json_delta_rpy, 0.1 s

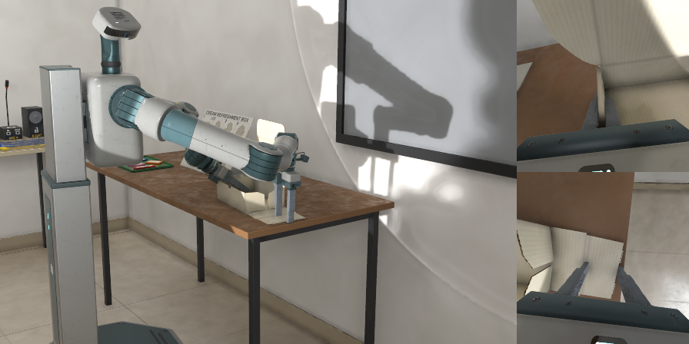R 571 -259 15, 0 5 -100, 7 -100 -5, 68. L 585 112 26, 79 4 -61, 6 -100 0, 9. Base. Camera -462 -2239 652, 42 88 -21, 90 -43 0

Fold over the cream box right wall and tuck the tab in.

{"right": {"position": {"x": 0.4, "y": 1.2, "z": 0.8}, "grip": 0.52}, "left": {"grip": 0.00}}
